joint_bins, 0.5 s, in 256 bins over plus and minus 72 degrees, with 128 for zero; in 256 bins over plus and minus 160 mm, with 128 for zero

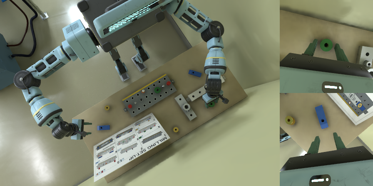R joints 64 91 -43 100 -71 69 -52, 443 -489 49, 23 36 -91, 84 -54 0, 46. L joints 99 33 -73 74 -123 72 39, 703 239 19, 47 -1 -88, -2 -100 0, 58. Torso joints 413. Base. Camera 558 -179 1199, -12 6 -99, 52 86 -2

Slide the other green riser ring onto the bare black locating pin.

128 128 128 128 128 128 128 106 128 128 128 128 128 128 128 13 128 128 128 128
